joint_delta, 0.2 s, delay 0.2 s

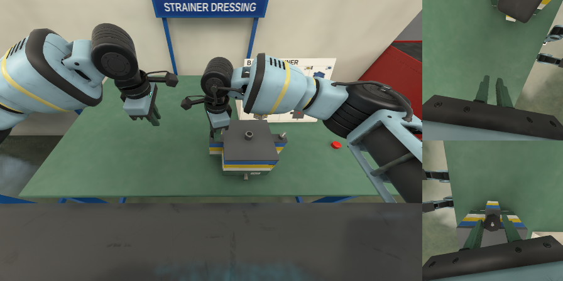R joints 103 15 -85 93 -96 93 -27, 466 -14 175, 1 1 -100, 97 26 1, 41. L joints 104 42 -74 114 83 -100 -19, 465 174 245, 15 -1 -99, -99 -1 -15, 16. Torso joints 461. Base. Head 0 54. Camera 151 0 568, 58 0 -81, 0 -100 0

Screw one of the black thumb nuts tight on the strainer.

R500500500500501500500486 E500500
